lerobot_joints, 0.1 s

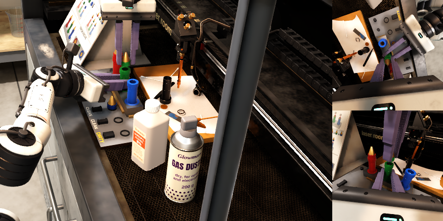R joints 66 -9 -99 86 -5 -52 -97, 475 298 57, 66 68 -32, 72 -70 0, 24. L joints 126 50 -125 97 -69 81 141, 474 296 126, 0 0 -100, -98 -22 0, 24. Torso joints 284. Base. Camera 559 -793 726, 2 82 -57, 100 3 8
{"right_j1.pos": 65.7, "right_j2.pos": -8.7, "right_j3.pos": -98.7, "right_j4.pos": 85.5, "right_j5.pos": -4.6, "right_j6.pos": -51.6, "right_j7.pos": -97.0, "right_grip.pos": 18, "left_j1.pos": 125.6, "left_j2.pos": 49.6, "left_j3.pos": -125.2, "left_j4.pos": 96.7, "left_j5.pos": -68.5, "left_j6.pos": 81.5, "left_j7.pos": 141.0, "left_grip.pos": 19, "t1.pos": 283.6, "forward.pos": 0.0, "left.pos": 0.0, "turn_left.pos": 0.0}

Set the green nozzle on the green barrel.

{"right_j1.pos": 65.7, "right_j2.pos": -8.7, "right_j3.pos": -98.7, "right_j4.pos": 85.6, "right_j5.pos": -4.6, "right_j6.pos": -51.6, "right_j7.pos": -97.0, "right_grip.pos": 8, "left_j1.pos": 124.6, "left_j2.pos": 49.9, "left_j3.pos": -125.5, "left_j4.pos": 97.3, "left_j5.pos": -69.3, "left_j6.pos": 80.3, "left_j7.pos": 140.9, "left_grip.pos": 12, "t1.pos": 283.6, "forward.pos": 0.0, "left.pos": 0.0, "turn_left.pos": 0.0}
